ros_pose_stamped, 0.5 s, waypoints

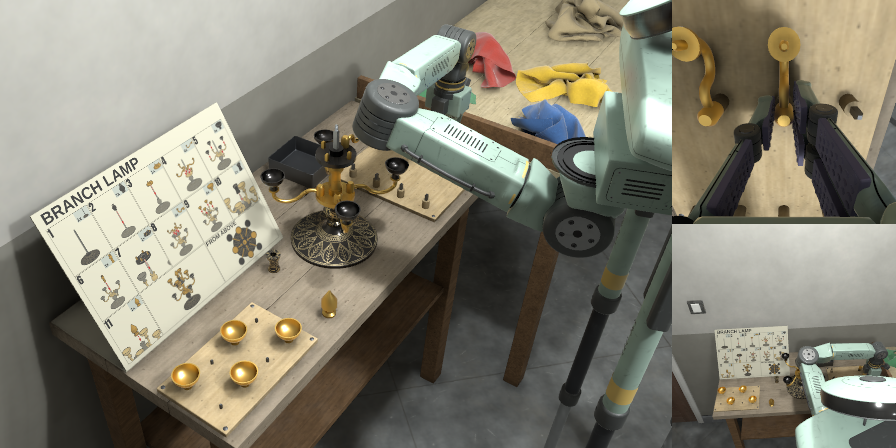R 489 -415 41, 0 0 -100, -93 37 0, 15. Base. Camera 405 1016 981, 17 -75 -64, -97 -24 2
pose: {position: {x: 0.4886, y: -0.4150, z: 0.0412}, orientation: {x: 0.563, y: -0.827, z: 0.001, w: 0.000}}
gripper: {position: 0.0149}
base: {forward: 0.0000, left: 0.0000, turn_left: 0.000}

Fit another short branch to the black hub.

pose: {position: {x: 0.4969, y: -0.4028, z: 0.1071}, orientation: {x: 0.609, y: -0.793, z: 0.002, w: 0.000}}
gripper: {position: 0.0069}
base: {forward: 0.0000, left: 0.0001, turn_left: 0.000}
